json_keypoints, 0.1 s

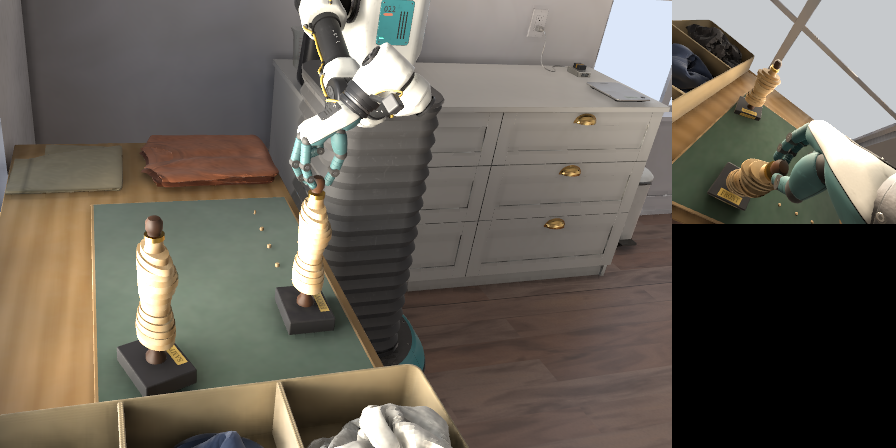R 590 -335 307, 1 0 -100, -3 -100 0, 17, tips 14 27 124, 25 57 125, 6 61 126, -10 42 56, -22 42 51. Base. Camera 1643 -699 822, -82 32 -47, 30 95 11
{"arm": {"points": [588.7, -334.9, 427.0, 590.8, -317.0, 307.0, 589.7, -353.7, 307.1], "thumb": [13.8, 27.3, 124.0], "index": [24.8, 57.0, 125.0], "middle": [6.4, 60.9, 125.8], "ring": [-10.0, 42.1, 56.1], "little": [-22.0, 42.1, 50.7]}, "base": [0.0, 0.0, 0.000]}

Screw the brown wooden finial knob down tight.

{"arm": {"points": [589.5, -334.2, 427.1, 590.3, -322.8, 307.1, 589.7, -344.5, 307.0], "thumb": [16.7, 46.7, 118.5], "index": [22.3, 48.3, 121.7], "middle": [5.5, 49.6, 120.8], "ring": [-10.1, 42.3, 56.0], "little": [-21.5, 41.7, 51.0]}, "base": [0.2, 0.0, 0.001]}
